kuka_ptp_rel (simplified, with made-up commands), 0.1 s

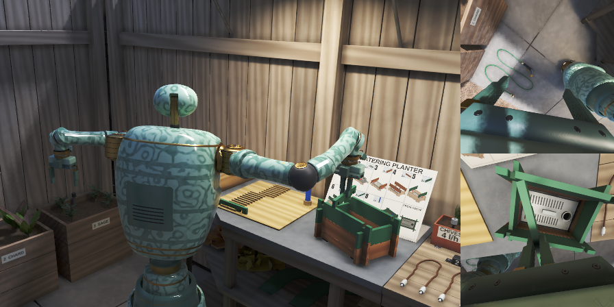R joints 98 124 -71 98 145 -135 47, 182 -657 213, -1 1 -100, -36 -93 0, 11. L joints 91 19 90 122 54 123 -3, 174 574 101, 0 0 -100, 0 -100 0, 110. Torso joints 244. Base. Camera -1385 -631 813, 92 25 -29, 27 -96 3

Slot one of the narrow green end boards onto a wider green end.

R: PTP_REL {A1 -0.68, A2 -0.57, A3 0.26, A4 -5.51, A5 -1.25, A6 0.19, A7 -1.20}
R: GRIP(0.2)
